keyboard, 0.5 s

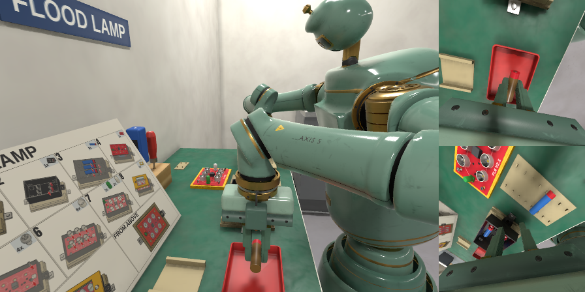R 106 265 748, -18 93 -32, 74 34 58, 32. L 55 300 366, 0 100 2, 98 0 -18, 17. Base. Camera 1137, -1 27 96, 100 3 0

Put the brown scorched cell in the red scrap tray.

R> d10 f1 w18 i5 e18 l7 L> f1 x17
